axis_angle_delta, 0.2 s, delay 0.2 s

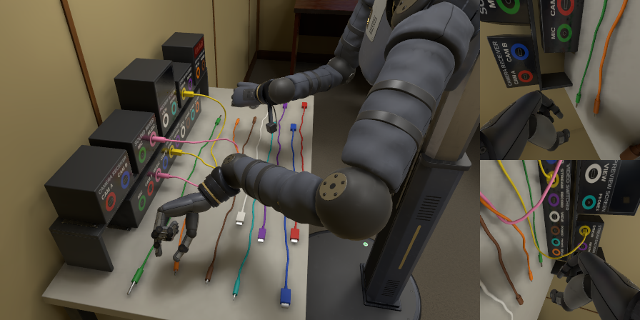R 440 -168 113, 11 -78 -62, 99 11 4, 13, tips 15 27 124, 15 67 125, 6 43 74, -10 41 66, -21 39 60. L 495 420 85, 9 78 -62, -100 8 -5, 12, tips 15 -27 124, 15 -66 126, 7 -43 74, -10 -40 66, -21 -39 60. Base. Camera 265 830 673, 15 -77 -61, -98 -19 0

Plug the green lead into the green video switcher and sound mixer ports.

right position: 7.4 -3.9 -3.8; rotation: -0.05 -0.08 -1.00 5.9; gripper: 1.3; thumb: 0.0 0.0 0.0; index: -0.1 0.0 0.0; middle: 0.0 0.0 0.0; ring: 0.0 0.0 0.0; little: 0.1 0.1 -0.1
left position: 5.7 0.7 -1.9; rotation: 0.07 -0.20 0.98 1.9; gripper: 1.3; thumb: 0.0 0.0 0.0; index: 0.0 0.0 0.0; middle: 0.0 0.0 0.0; ring: 0.0 0.0 0.0; little: 0.0 0.0 0.0
base: 0.0 0.0 0.0
